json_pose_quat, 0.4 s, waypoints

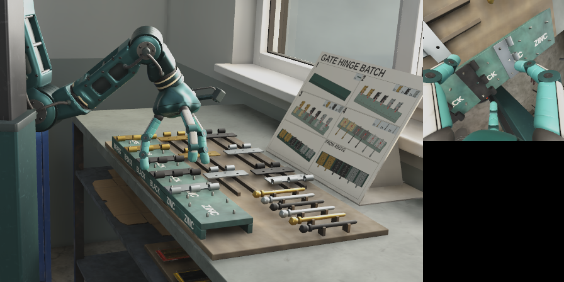R 33 -389 86, -36 -19 -91, -80 57 20, 121, tips 0 -75 152, 45 26 152, -69 40 152. Base. Camera -1248 -491 476, 96 3 -26, 5 -100 5
{"arm": {"position": [0.033, -0.389, 0.086], "rotation": [0.209, 0.465, -0.860, -0.005], "gripper": 0.121, "thumb": [0.000, -0.075, 0.152], "index": [0.045, 0.026, 0.152], "middle": [-0.069, 0.040, 0.152]}, "base": [0.000, 0.000, 0.000]}

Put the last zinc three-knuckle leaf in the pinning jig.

{"arm": {"position": [0.052, -0.464, 0.093], "rotation": [0.209, 0.465, -0.861, -0.005], "gripper": 0.124, "thumb": [0.000, -0.069, 0.152], "index": [0.059, 0.034, 0.152], "middle": [-0.062, 0.036, 0.152]}}
